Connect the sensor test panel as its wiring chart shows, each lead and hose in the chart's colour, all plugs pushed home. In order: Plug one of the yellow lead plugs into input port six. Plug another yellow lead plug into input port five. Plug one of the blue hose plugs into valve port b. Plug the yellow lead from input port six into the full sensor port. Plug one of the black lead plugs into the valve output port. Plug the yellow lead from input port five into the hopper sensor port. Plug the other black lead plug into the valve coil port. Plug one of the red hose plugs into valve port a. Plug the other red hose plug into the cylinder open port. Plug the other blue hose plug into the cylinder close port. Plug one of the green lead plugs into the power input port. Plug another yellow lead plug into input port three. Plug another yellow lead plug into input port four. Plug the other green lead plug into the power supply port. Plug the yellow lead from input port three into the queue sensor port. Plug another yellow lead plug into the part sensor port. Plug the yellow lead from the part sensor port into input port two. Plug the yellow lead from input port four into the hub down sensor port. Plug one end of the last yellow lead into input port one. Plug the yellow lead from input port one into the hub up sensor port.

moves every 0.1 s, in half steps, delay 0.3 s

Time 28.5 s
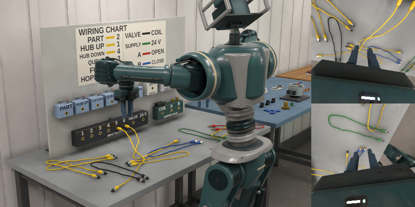C514 R555632747503600506593499462027e604552786 L469623692503600497567500574026e457560616

R468586464511568489500 L520444384486502484500
R482578480507548493500 L517454407487500488500
R495558493504526497500 L512468431491500491500
R502532502502510498500 L507482463
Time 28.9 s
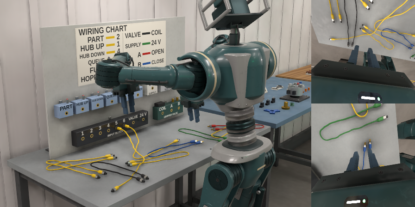C514 R545648737518598512557499418027e577563779 L473610665514598488568500574026e463559595

R502512502 L504494486496502498500
hold
hold
hold
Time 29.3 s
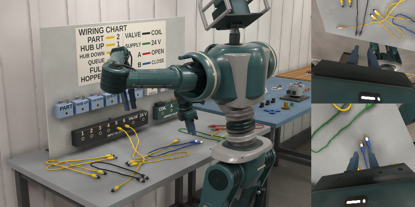C514 R544658736524596511542500409027e574569778 L476605653519597484568500573026e467560588

hold
R499518508500502500496
R498536516
R501544512
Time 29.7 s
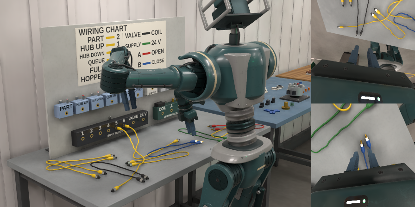C514 R544659736524597511542500409027e574569778 L476605653519597482568500573026e467560588

R501542506
R500532500e493512495
R498522500
R500514500
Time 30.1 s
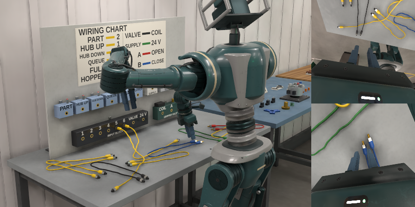C514 R544667738524596511541500409023e574574777 L476605653519597482568500573026e467560588

R500508498
R500504500
hold
hold
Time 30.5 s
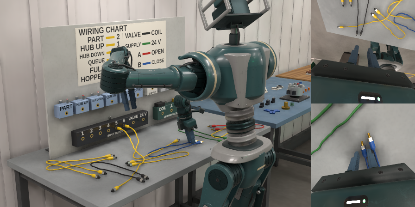C514 R544670738524596511541500409024e572575777 L476605653519597482568500573026e467560588

R502502496500500502492
R505502493500500502476
R505502495500500500500
hold
hold
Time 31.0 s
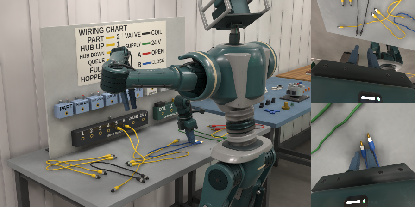C514 R544670737523597511541501409013e572575777 L476605653519597482568500573026e467560588

hold
hold
R500472502
R493440505500498500500
R470412519500488500500
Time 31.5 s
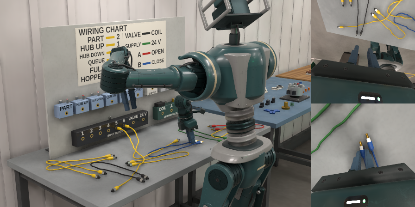C514 R544670737523597511541500409012e572575777 L476605653519597482568500573026e467560588

R448400534500476498500
R426402548500464498500
R415412554500460500500
R409414558500458500500
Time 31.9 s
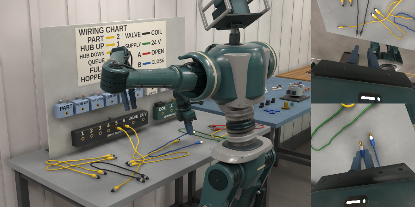C514 R538654741522597513549500413012e574565778 L476605653519597482568500573026e467560588

R408416560502456500500
R410416564502454500500
R421420569500454500500
R457434588500450500500
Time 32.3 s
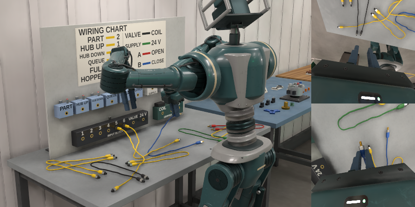C514 R520635753518597519573500432012e571556776 L476605653519597482568500573026e467560588

R501452609502448500500e555476527
R543474616502452500500e584482540
R567490613500458500500e603494545
R577500610500460500500e608500539
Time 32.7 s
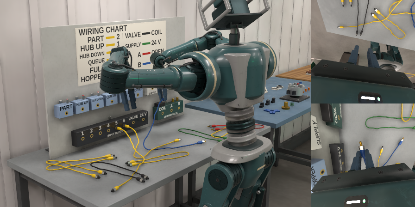C514 R511621771510597524592500461012e575550777 L475605653519597482568500573026e467560588

R580506608500460498500e609508531
R578520602500452498500e606520525
R579538596500444498500e605530519
R575566583500432500500e595538511
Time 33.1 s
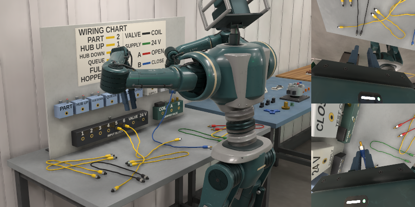C514 R527620794502597526600500490012e597550785 L476605653519597482568500573026e467561588

R564586568500426500500
R552596557502426500500
R538596551502430500500
R512582550502446500500
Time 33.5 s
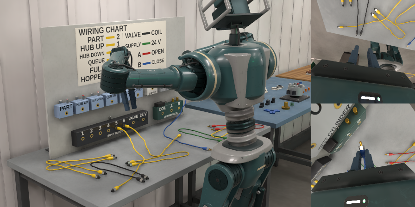C514 R542633812490597524593500536012e617558787 L476605653519597482568500573026e467561588

R486566549500462500500
R467546540500478500500
R466532530502488500500
R478516517502494500500
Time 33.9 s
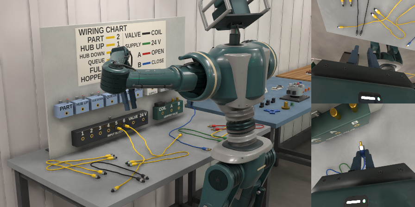C514 R546650822481596519572500570012e619567788 L476605653519597482568500573026e467561588

hold
hold
hold
hold
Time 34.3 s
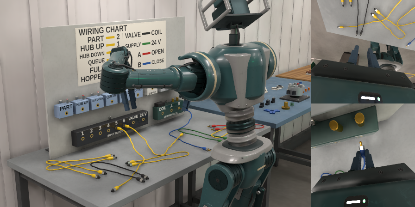C514 R541655827480596518567500574012e612570788 L476605653519597482568500573026e467561588

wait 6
R497498508
R494496513500498500500
R493496511
R493498507
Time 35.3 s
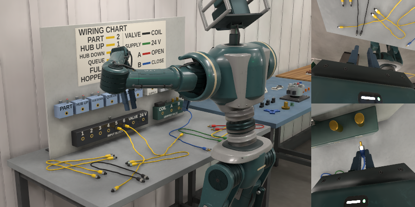C514 R541655827480596518568500574012e612570788 L476605653519597482568500573026e467561588

R493500507
R493500507
hold
R497498506
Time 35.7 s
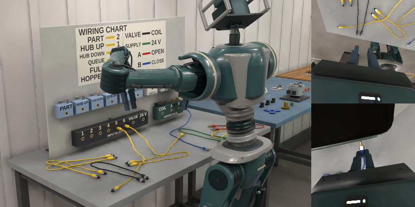C514 R540654829480596518567500574012e610570788 L476605653519597482568500573026e467561588

R498498504
hold
R498498504
R495498505
R495498507
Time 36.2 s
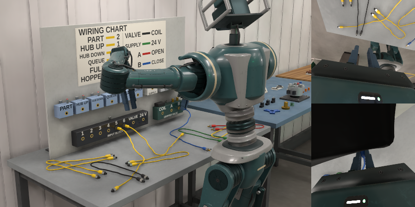C514 R539654830481597517567500574012e609571788 L476605653519597482568500573026e467561588

hold
R495498505
hold
hold
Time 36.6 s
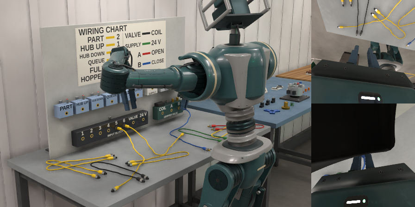C514 R539654830481597517567500574012e609571788 L476605653519597482568500573026e467561588

R495498507
R493498509
R491498511
R491498511
hold
R491498509 L498500502
hold
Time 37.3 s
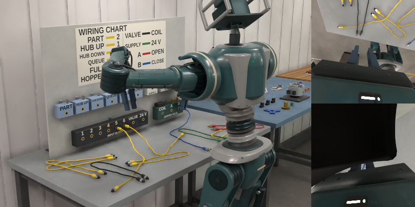C514 R538654830481597517567500575012e608571788 L476605653519597482568500573026e467561588

hold
hold
hold
R489498511
R486498514
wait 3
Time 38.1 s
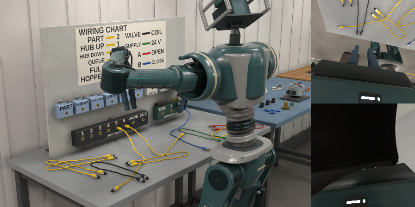C514 R538654830482597517567500574012e607572788 L476605653519597482568500573026e467561588

R491498511
R493498507
R493498507
R491498509
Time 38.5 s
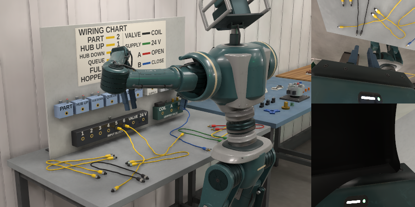C514 R538654831481597517567500575012e606572788 L476605653519597482568500573026e467561588

hold
hold
R491498509
hold
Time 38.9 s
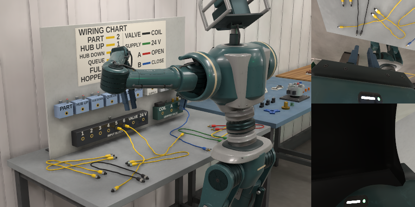C514 R537654831481597517567500574012e606572788 L476605653519597482568500573026e467561588

R498498504
R504498498
R504498497
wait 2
R504498497500500500511
